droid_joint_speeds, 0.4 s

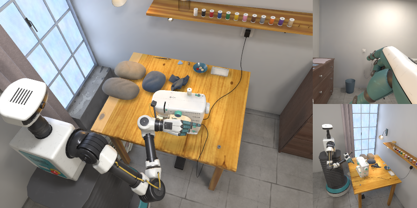R joints -14 46 128 -49 -106 111, 322 -516 318, 47 -72 -51, -32 -67 67, 72, tips 15 -12 123, 15 105 124, 6 44 74, -10 40 66, -21 39 59. Torso joints 333. Camera -224 -616 1286, 52 25 -82, 32 -94 -9

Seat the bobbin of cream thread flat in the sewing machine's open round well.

[-0.06, 0.05, 0.02, 0.05, -0.05, 0.08, 0.25, 0.000, 0.000, 0.000, 0.000, 0.000, 0.000, 0.000, 0.000, 0.000, 0.000, 0.000, 0.000, 0.000, 0.000, 0.000, 0.000]
